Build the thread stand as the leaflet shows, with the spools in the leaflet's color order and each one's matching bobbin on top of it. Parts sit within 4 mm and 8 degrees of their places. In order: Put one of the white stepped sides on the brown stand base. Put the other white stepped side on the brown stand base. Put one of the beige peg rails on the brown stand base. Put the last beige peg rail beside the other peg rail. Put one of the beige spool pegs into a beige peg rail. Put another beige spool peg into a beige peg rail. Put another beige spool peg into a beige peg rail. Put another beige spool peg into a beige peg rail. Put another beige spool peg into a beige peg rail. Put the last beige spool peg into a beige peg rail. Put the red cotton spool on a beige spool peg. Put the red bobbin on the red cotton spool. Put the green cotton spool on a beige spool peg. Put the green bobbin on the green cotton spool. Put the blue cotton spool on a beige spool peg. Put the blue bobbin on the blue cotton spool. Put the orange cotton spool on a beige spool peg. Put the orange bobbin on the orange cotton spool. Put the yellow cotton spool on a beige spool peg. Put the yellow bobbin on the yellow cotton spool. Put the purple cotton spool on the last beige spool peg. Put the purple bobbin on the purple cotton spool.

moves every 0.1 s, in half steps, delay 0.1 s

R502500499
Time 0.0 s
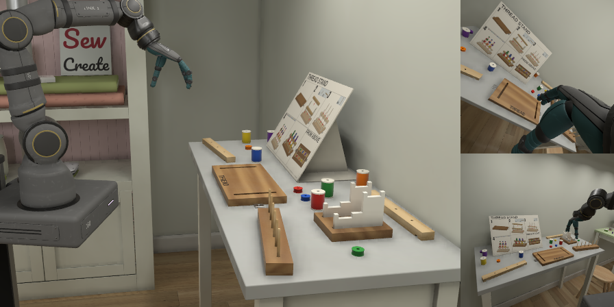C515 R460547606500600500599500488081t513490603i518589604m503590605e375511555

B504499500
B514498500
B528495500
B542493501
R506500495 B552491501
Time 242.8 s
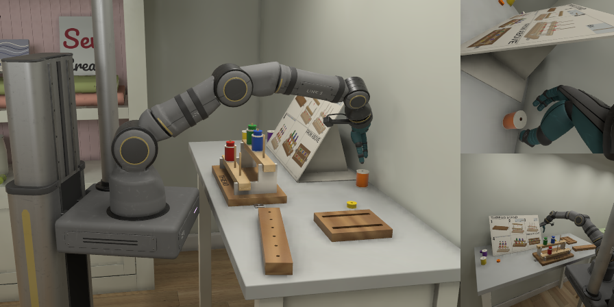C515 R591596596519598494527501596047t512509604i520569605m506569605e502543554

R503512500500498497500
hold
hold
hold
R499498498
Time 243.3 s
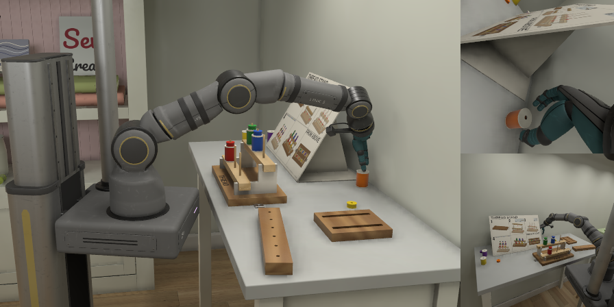C515 R592600596520598495525500597047t512509604i520569605m506569605e503545554

R499500498t500504500i500497500m500497500
R499512498i500499500m500499500
R498524501t501508500i500497500m500497500
R498538501t501500500i501500500m500499500
R497540500t500504500i500497500m500497500
R499536498t500499500i500498500m500498500
R500528497
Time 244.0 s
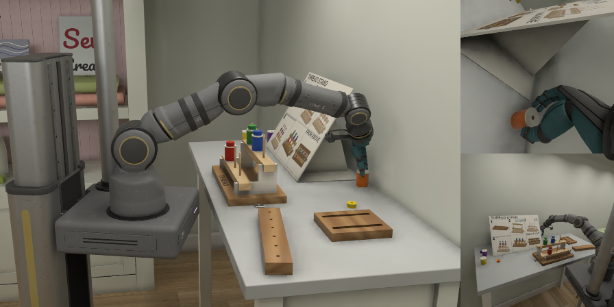C515 R592606597520598495525500597040t513514604i520567606m506567605e504546554

R500516497
hold
hold
Rt500502500i500497500m500497500
Rt500505500i500494500m500495500
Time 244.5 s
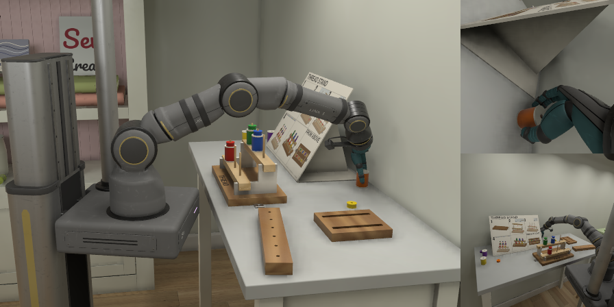C515 R592609596520598495525500597038t513514605i520565606m505565605e504547553

Rm500495500
Rt500504500i500494500m500495500
Rt500499500m500495500
Rt500501500i500498500m500499500
Rt500506499i500498499m500499499
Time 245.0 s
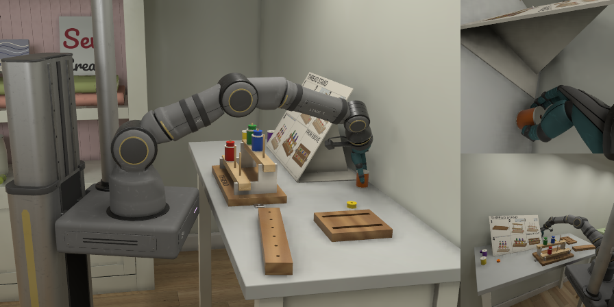C515 R592609596520598495525500597030t513517605i520559606m505559606e504547553

Rt501510498i500498499m500499499
Rm500498499
Ri499495499m500496499
hold
hold
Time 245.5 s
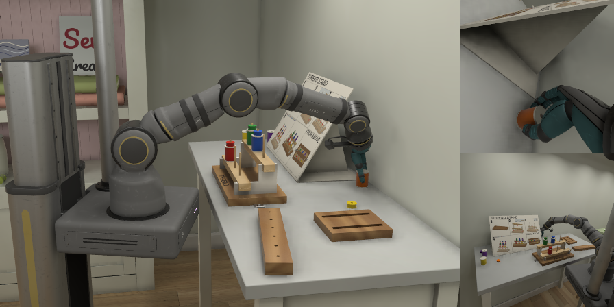C515 R592609596520598495525500597028t513519604i520559605m506559605e504547553

hold
hold
R497498500
hold
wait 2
R499480498
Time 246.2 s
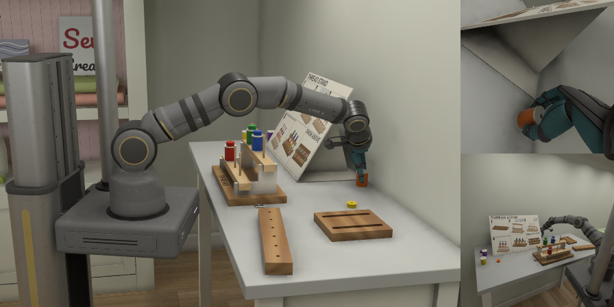C515 R591609597520598495525500597028t513518604i520559605m506559605e504546553

R499454498
R495412497
R490380495
R474358491
R455356488501502502500
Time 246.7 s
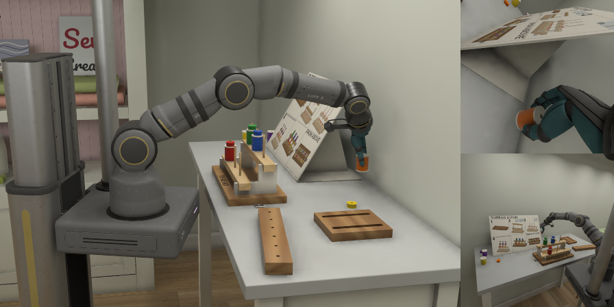C515 R591598596520598495525500597028t513518604i520559605m506559605e502542553

R423382482501510502500
R397418479501522502500
R388452484500542500500
R394470491498560501500
R408478498498570501500
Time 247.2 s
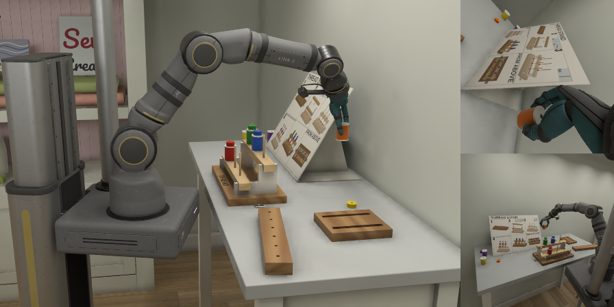C515 R573575593520598492540499592028t513518604i520559605m506559605e484522550

R415480500498574501500
R421480500500576500500
R423480503501576502500
R425480505501576502500
R426480503500576500500
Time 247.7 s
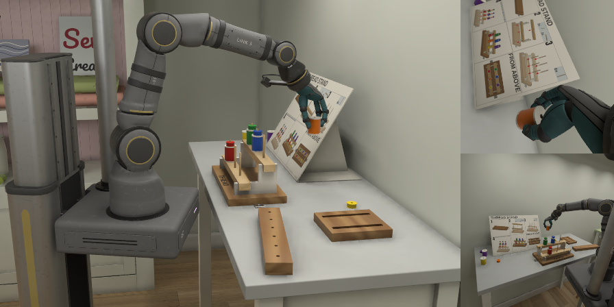C515 R555571593512598483581500558028t513518604i520559605m506559605e461511552

R426480503500576500500
R428480502499578498500
R428482502499578498500
R429482501497578500500
R428486502498578501500
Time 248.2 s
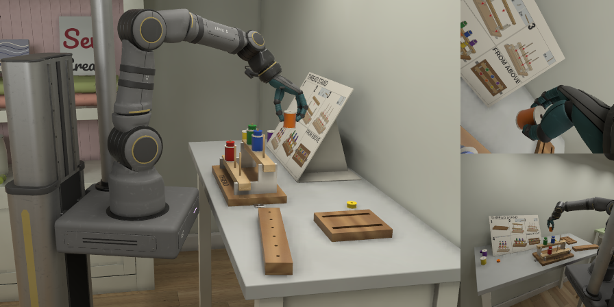C515 R538567594502598480600499507028t513518604i520559605m506559605e452510550

R428488502498578501500
R425492502498576501500
R425494502498576501500
R423498500500576503500
R426504500500578503500
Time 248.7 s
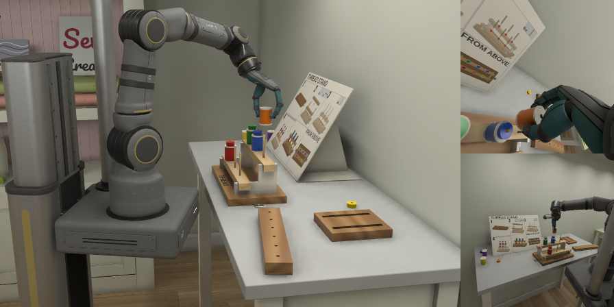C515 R524565594492598482591499458028t513518604i520559605m506559605e452510552

R426514500500578503500
R426526500498574504500
R435542501498566504500
R445556500498554504500
R465558499500536503500
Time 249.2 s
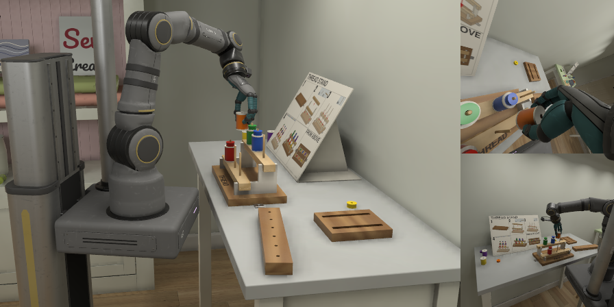C515 R507570595483598489553500415028t513518604i520559605m506559605e455511556

R480550499500520503500
R493532498
hold
hold
hold
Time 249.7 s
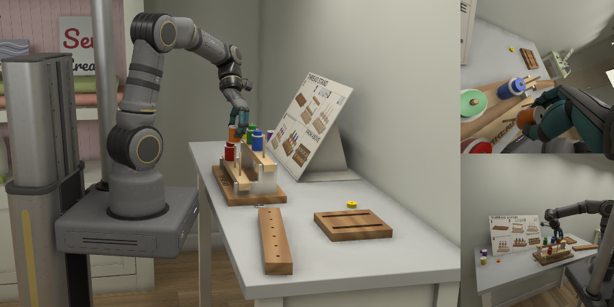C515 R504578595481598491542500409028t513518604i520559605m506559605e457512559

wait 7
R503500497
hold
hold
R500502494500500497500
R501504492499500496500
hold
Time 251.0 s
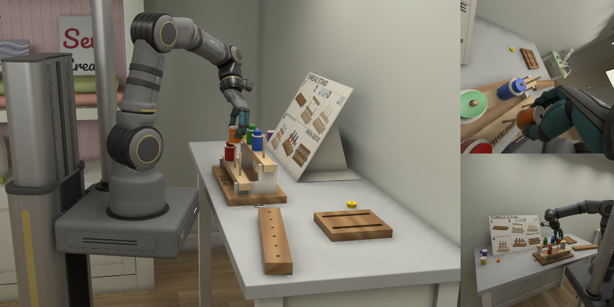C515 R504579595481598491542500409028t513518604i520559605m506559605e457512559

R502502496
R502504499
R502506499
R500508497
R500508497
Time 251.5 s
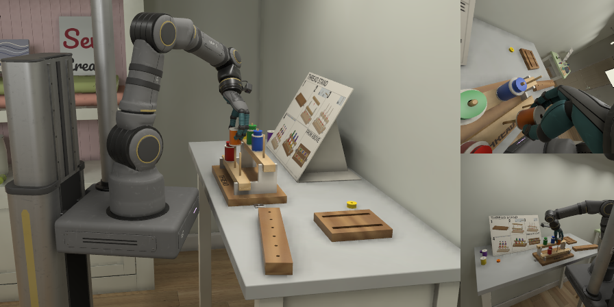C515 R504580594483598490543499410028t513518604i520559605m506559605e457512559

R500510497
R502510499
R502512499
R502516499
R500524497
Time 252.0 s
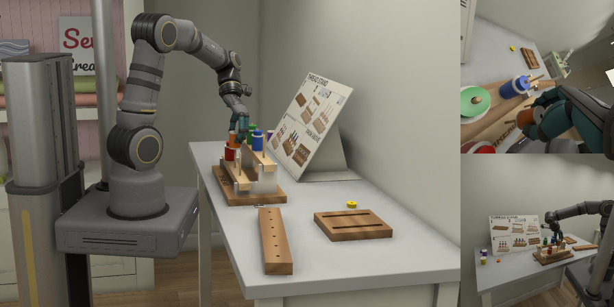C515 R504582594482598490543499410028t513518604i520559605m506559605e457512559

R500532497
R500540497
R502546499
R502544499
R502540499
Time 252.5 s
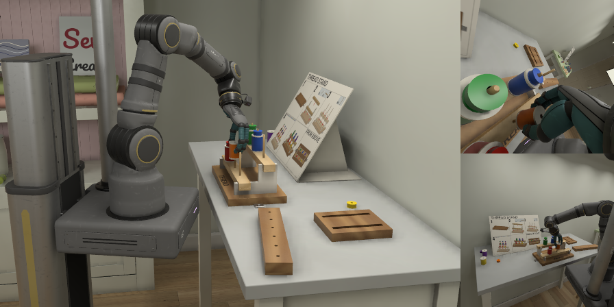C515 R504590594483598490543499409028t513518604i520559605m506559605e459513561

R502532499
R500524497t500505499i500497499m500497499
R500514497t500502500i500499500m500499500
Rt500499500i500501500m500501500
Rt500499500i500502500m500502500
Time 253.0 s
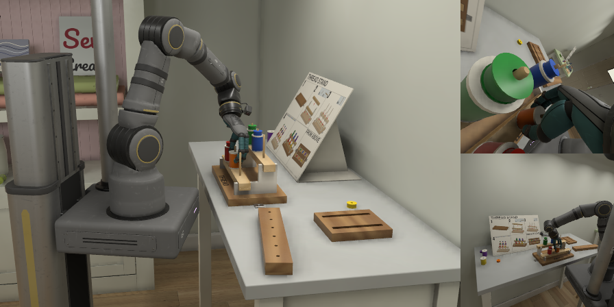C515 R504596594483598490543499410029t513517604i520559605m506559605e461514563

Rt500498500i500502500m500502500
Rt500498500i500503500m500503500
Rt500495500i500506500m500506500
Rt500497500m500505500
hold
hold
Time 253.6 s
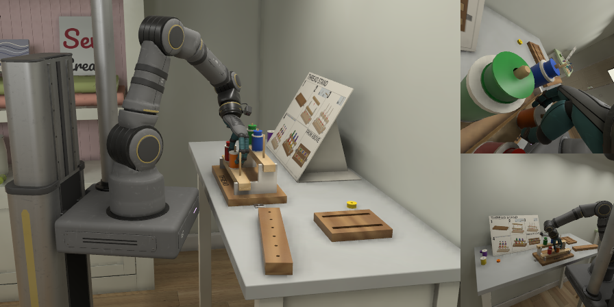C515 R504596594483598490543499410040t513513604i520565605m506565605e461514563

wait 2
R502484499
R502470499
R502452499
R500444497
R500438497
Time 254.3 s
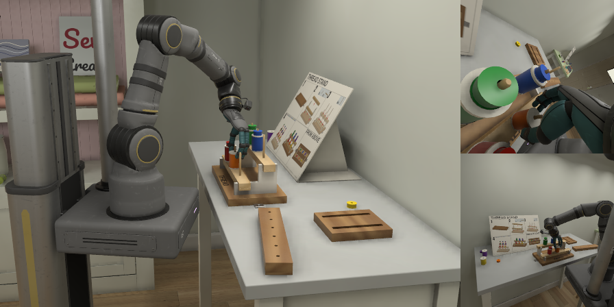C515 R504591594483598491543499410041t513513604i521567605m506566605e460513562

R500440497
R500448497
R502458499
R502474499
hold
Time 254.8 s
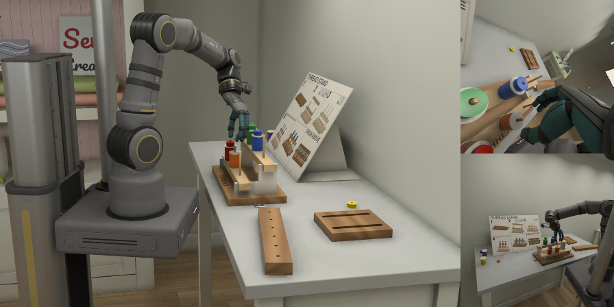C515 R504580594483598491543499410041t513513604i521567605m506566605e457512559

R500496497
hold
hold
B499503500
B497510500
B494521500
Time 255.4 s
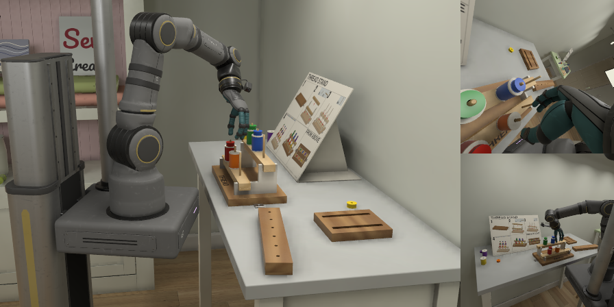C515 R504579595483598491543499409041t513513604i521567605m506566605e457512559

B490532500
B487542501
B485551501
B483558501
B481563500
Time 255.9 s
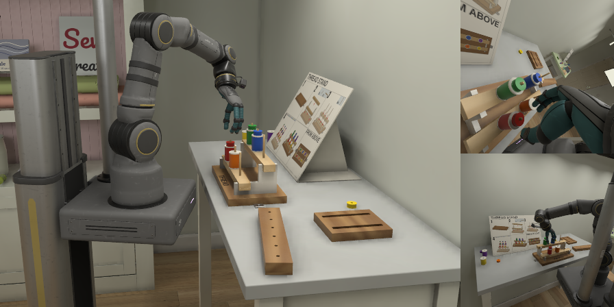C515 R500579616483598491543499410041t513513604i521567605m506566605e453512577

B480565500
B481566501
B481565501
B482561500
B483555500
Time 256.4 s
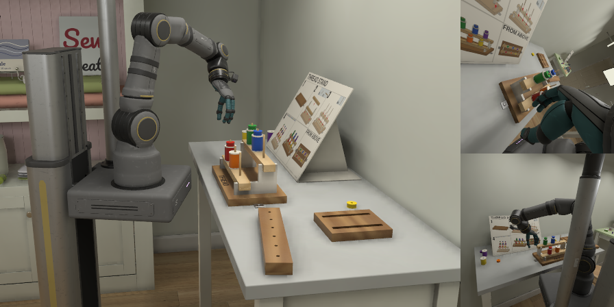C515 R494579647483598490543499410041t513513604i521567605m506566605e447512611

B486548501
B488539501
B491529500
B495517500
hold
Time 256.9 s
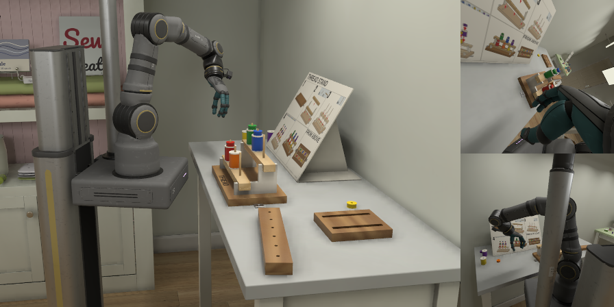C515 R490579671483598490543499410041t513513604i521567605m506566605e443512635

hold
hold
hold
hold
hold
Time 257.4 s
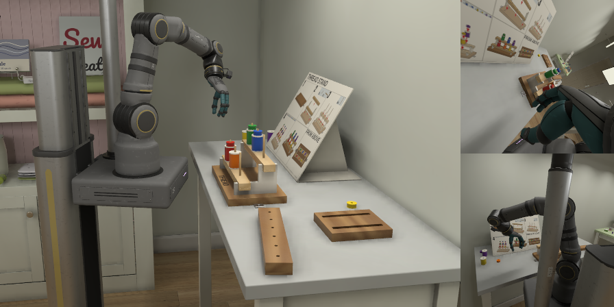C515 R490579673483598490543499410041t513513604i521567605m506566605e443512637

R507488505502494499500t500501500i499499500m500499500
R516482515503486497500
R537498537505468493500
R557528556508452491500i500499500
R571560573511440488500
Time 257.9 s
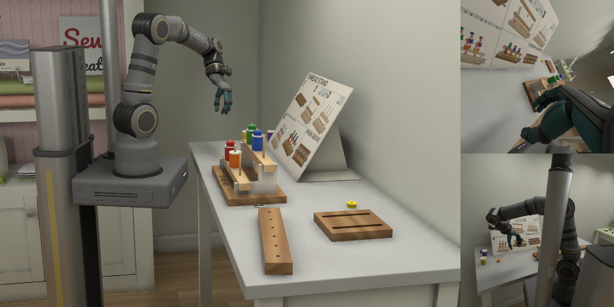C515 R493578677486598490552499415039t513514604i520566605m506565605e443512637

R579582582514434485500
R579594582515432487500
R575600578516432488500
R564598564515442493500
R549590550513456494500
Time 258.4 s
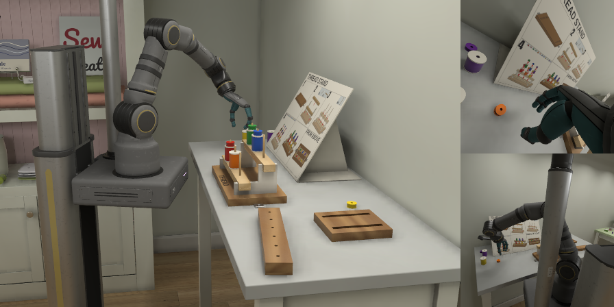C515 R508593692497600494583499444039t513514604i520565605m506565605e450516645

R532572531510472496500
R516554515
R508532503504494499500
hold
hold
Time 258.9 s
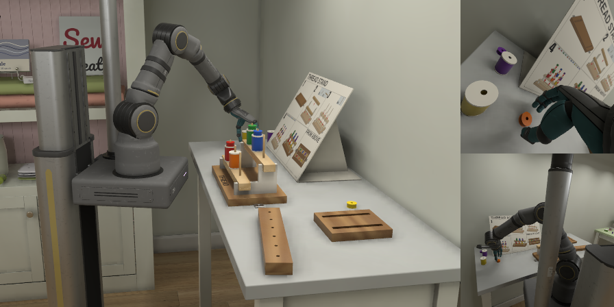C515 R515608699500600500593500462039t513514604i520565605m506565605e456520649

hold
hold
R505510496t500501500i500498500m500498500
R508520493t500504500
R508528493t500502500i500498500m500498500
R505526496
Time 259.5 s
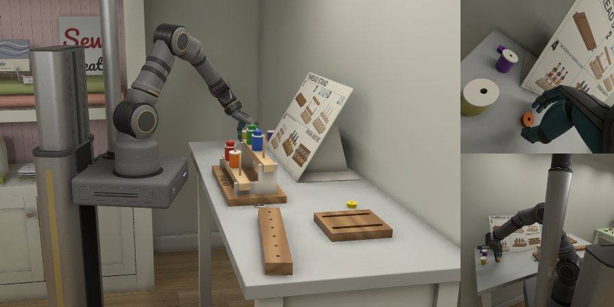C515 R516610699500600500593500462037t513515604i520564605m506564605e456520650

R500518497t500505499i500497499m500497499
Rt500501500i500499500m500499500
Rt500504500i500498500m500497500
Rt500500501
Rt500503500i500495500m500495500
R502500499t500504500m500495500
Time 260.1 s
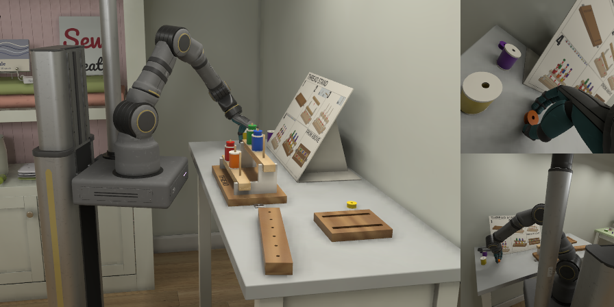C515 R516614699500600500593500462029t513519604i520561605m506561605e457521651

Ri500495500m500495500
Rt500504500i500495500m500495500
Rt500504500i500495500m500495500
Rt499500500i500499500m500499500
Rt500504499i500499499m500499499
Rt500506498i500499499m500499499
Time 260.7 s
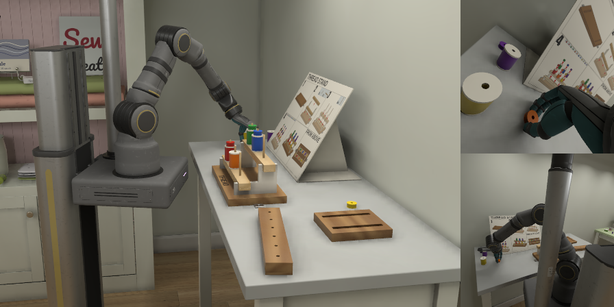C515 R516614699500600500593500462020t513522605i520555606m506554606e457521651

Rt501507498i500497499m500497499
hold
Rt500505499
hold
hold
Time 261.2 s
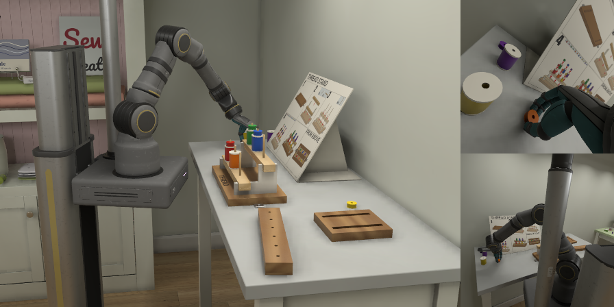C515 R516614699500600500593500462019t513523604i520555605m506554605e457521651

R499480496
R498458489
R491428465500506500500
R482410436500512500500
R470414404500518500500
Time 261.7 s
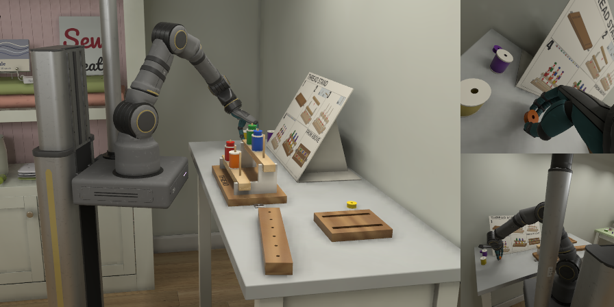C515 R515606696500600500592500461019t513523604i520555605m506554605e455519648

R460428378500524500500
R457446359500528500500
R459456353498530501500
R461460348498530501500
R465462347498530501500
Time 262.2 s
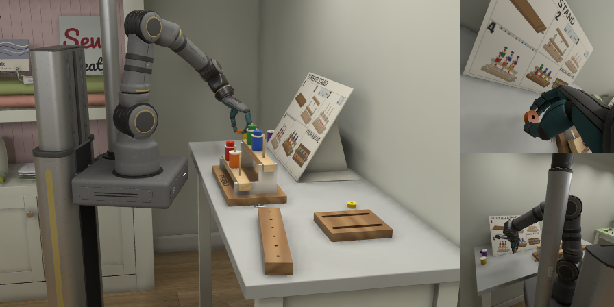C515 R507593670501600501584500445019t513523604i520555605m506554605e439510631

R470460346498530501500t501506499
R475460347498532501500
R483460346498532501500
R487460345498534501500
R494458344498534501500e441518469
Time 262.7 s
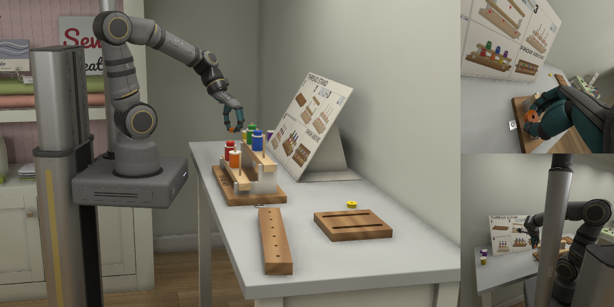C515 R502585641501600501572500430019t513523604i520555605m506554605e420511617

R500458344498534501500e456514480
R508460345498534501500e475508493
R514466348498532501500e493502504
R515484365498530501500
R514504388497524500500
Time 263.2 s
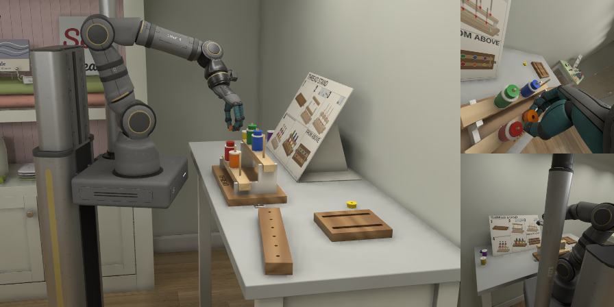C515 R502576607500600501551501414019t513523604i520555605m506554605e411513613

R511522424497516500500
R506530458497510500500
R504524483
hold
hold
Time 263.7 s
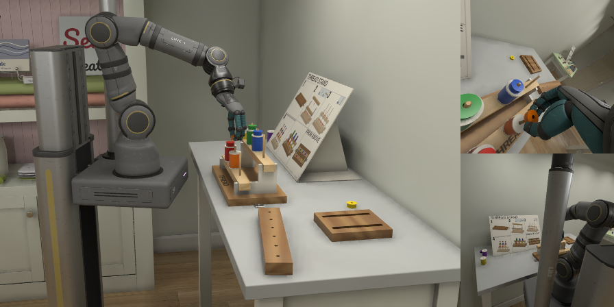C515 R504580594500600500542500409019t513523604i520555605m506554605e415512615

hold
R502500499
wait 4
R500506500
R499510498500500503500
R499516498
R500516497
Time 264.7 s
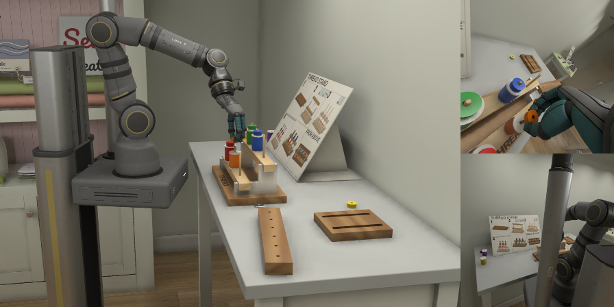C515 R504581594500600500542500409019t513523604i520555605m506554605e415512615

R502516499
R502514499
R502512499
R502510499
hold
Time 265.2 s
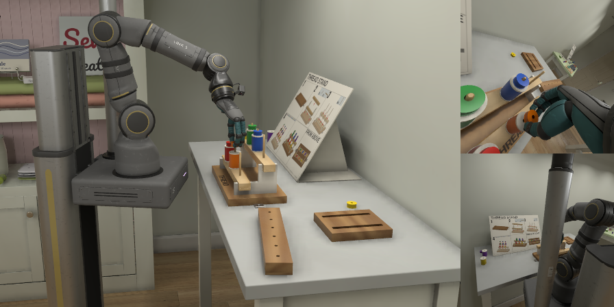C515 R504585594499600500542500409019t513523604i520555605m506554605e417511616

hold
hold
R502508499
R502514499
R502520499
R500518500t501504499
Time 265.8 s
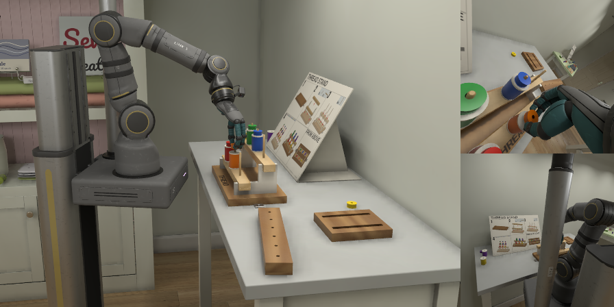C515 R504586594499600500542500409019t513523604i520555605m506554605e418511616

R500512500t500501500i500499500m500499500
Rt500499500i500501500m500501500
R502502499t500499500i500502500m500502500
Rt500498500i500502500m500503500
Rt500498500i500503500m500503500
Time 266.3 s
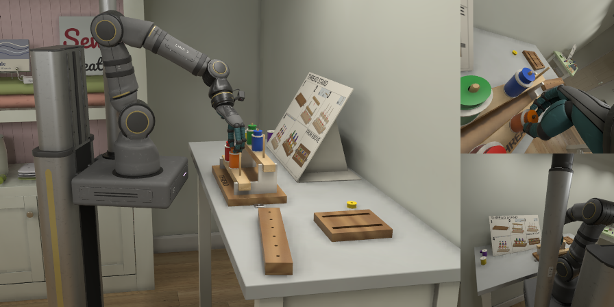C515 R504589594499600500542500409022t513521605i521556605m506555605e419511617

Rt500496500i500504500m500507500
Ri500504500m500507500
Rm500507500
Rm500503500
Rm499500500
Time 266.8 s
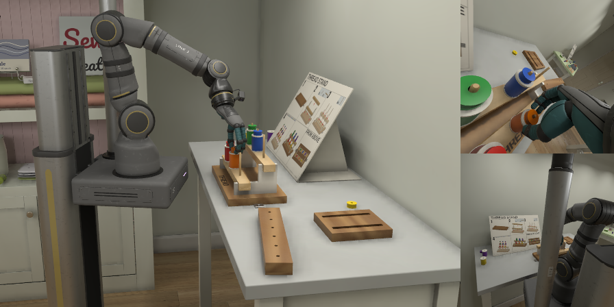C515 R504589594499600500542500409032t513517604i521561605m506563605e419511617

Rm500498500
Rm500498500
Ri499500500
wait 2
R502484499
R501464502t500497500i500503500m500503500
R499436508500496500500t500492500i500508500m500508500
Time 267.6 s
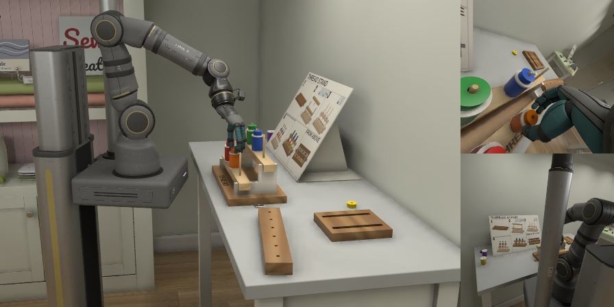C515 R504588594499600500542500409032t513517604i520561605m505562605e418511616

R498422525500490500500
R495430565500474500500e456516474
R491452606500460500500
R489484637500448500500
R488508651500444500500
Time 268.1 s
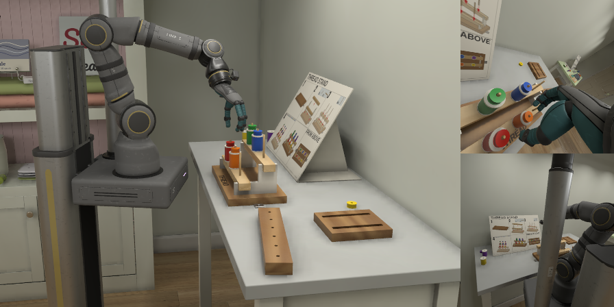C515 R503575606499600499556500417047t513509604i520569605m506570605e411514613

R492522655500442500500
R495526656503442500500e522494489
R500528656503442500500e538488498
R504528658503442500500e552482511
R510528658503444500500e562480528
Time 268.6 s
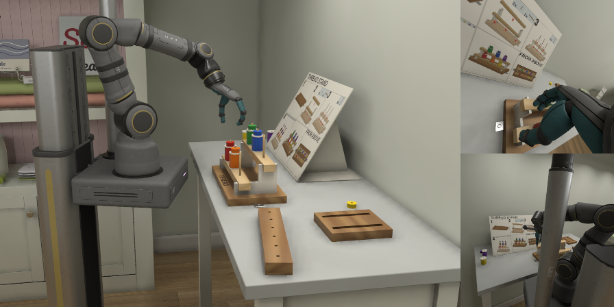C515 R501579638500600499585499447048t513509604i520569605m506570605e412514610

R513528658503446500500
R517528657503446500500
R520528657503446500500
R524528656503446500500
R526528655503446500500
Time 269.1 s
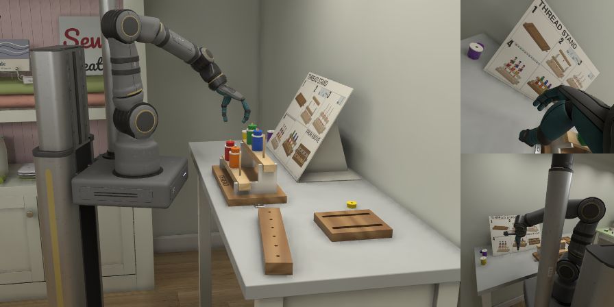C515 R504584672501600499599499483048t513509604i520569605m506570605e426510619

R530526654503448500500
R533526654503448500500
R535526653503450500500
R535530647503452500500
R532540626503458500500
